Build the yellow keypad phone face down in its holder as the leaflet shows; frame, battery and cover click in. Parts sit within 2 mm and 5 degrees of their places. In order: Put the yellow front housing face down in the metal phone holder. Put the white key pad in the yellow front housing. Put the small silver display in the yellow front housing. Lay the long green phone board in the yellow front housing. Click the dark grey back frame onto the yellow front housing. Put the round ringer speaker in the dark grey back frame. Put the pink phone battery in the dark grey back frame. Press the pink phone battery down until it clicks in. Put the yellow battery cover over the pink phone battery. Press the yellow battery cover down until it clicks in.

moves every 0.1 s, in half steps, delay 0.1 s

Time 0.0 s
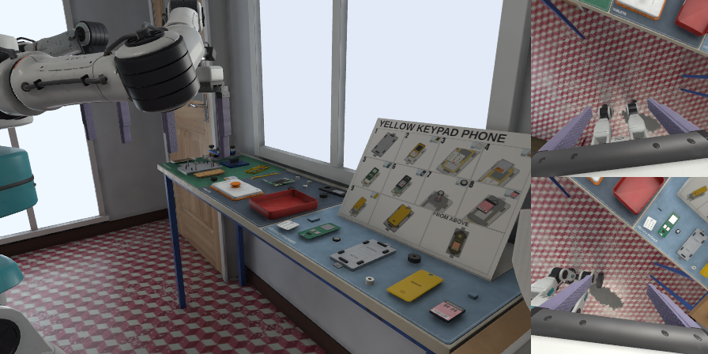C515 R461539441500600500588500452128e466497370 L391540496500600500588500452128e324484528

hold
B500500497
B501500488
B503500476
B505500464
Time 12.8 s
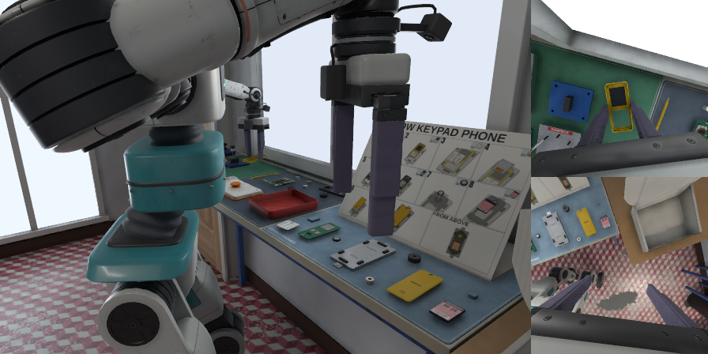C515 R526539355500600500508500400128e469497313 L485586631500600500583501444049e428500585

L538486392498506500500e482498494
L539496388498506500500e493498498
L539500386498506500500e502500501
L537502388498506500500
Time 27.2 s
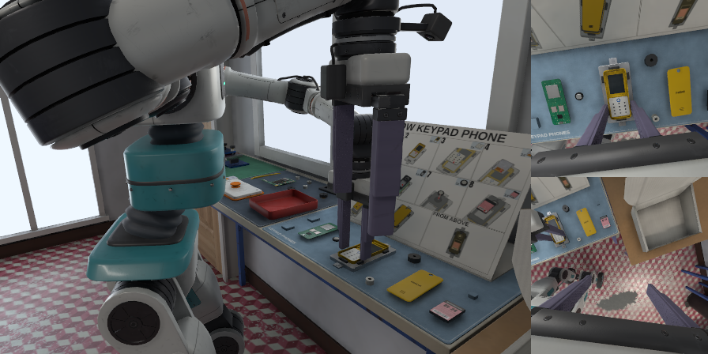C515 R526539355500600500508500400128e469497313 L544595431500600500555500417051e523515502

L496454517
L486448544
L478450573
L473464595
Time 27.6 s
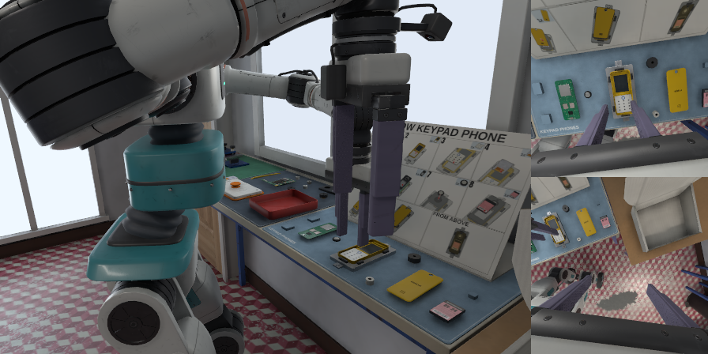C515 R526539355500600500508500400128e469497312 L543587436500600500555500416051e524511508

L468480608
L465492613
L465498613
L463502612500498502500
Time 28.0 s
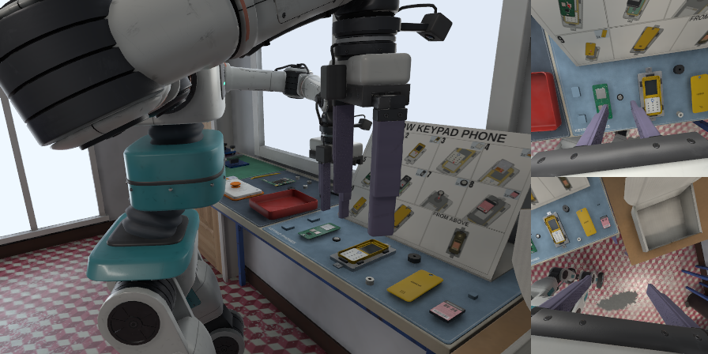C515 R526539355500600500508500400128e469497313 L536582459501600500555499417051e521507532

L459502611
L454502610
L454502610
L454502608
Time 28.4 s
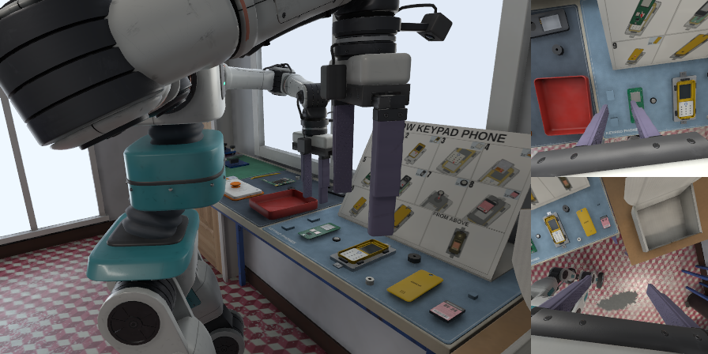C515 R526539355500600500508500400128e469497312 L528581483501600499556499417051e509506556

L451502606
L449502607
L447502607
L447502605
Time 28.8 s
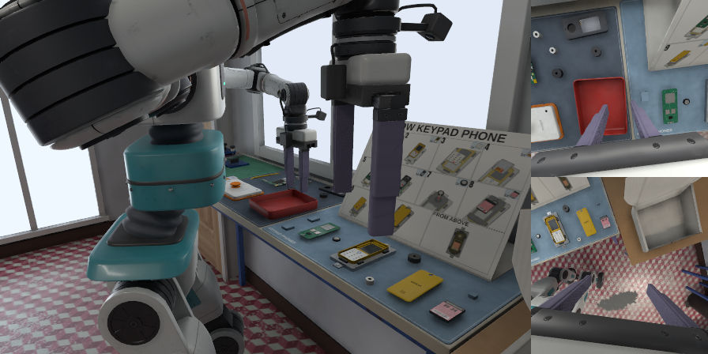C515 R526539355500600500508500400128e469497313 L517582507501600499556499417051e487504576

L447500603
L447500603
L447500603
L445500604
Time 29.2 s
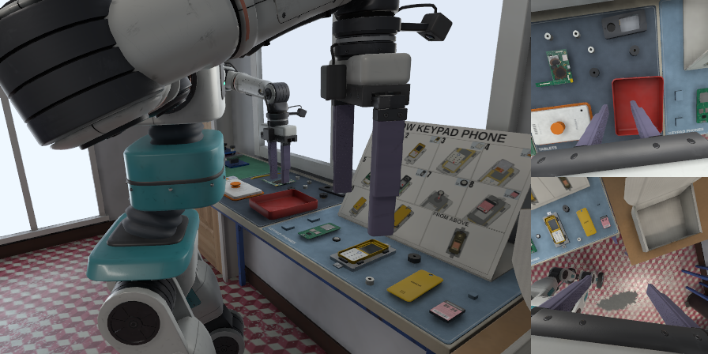C515 R526539355500600500508500400128e469497313 L506582530501600499556499417051e456502586

L442500602e368488488
L440500601502498501500e375492476
L439500599e387492467
L437500597e398492461
